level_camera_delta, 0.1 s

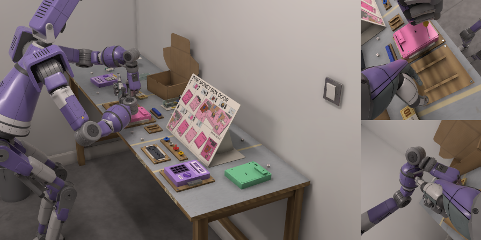R -369 954 2361, -90 -5 43, 43 -8 90, 0, tips 66 95 80, 23 44 59, 5 42 50, -12 41 47. L -282 1053 2502, -30 82 49, -43 -57 70, 18, tips 15 -24 124, 15 -70 125, 7 -43 74, -10 -40 66. Base. Camera 1122, 0 44 90, 100 0 0

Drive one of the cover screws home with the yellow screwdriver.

R496500483500471499500t499501500i500504497m500504502r500503499 L500500500500500500501t500500500i500501500m500500500r500500499 B500500500
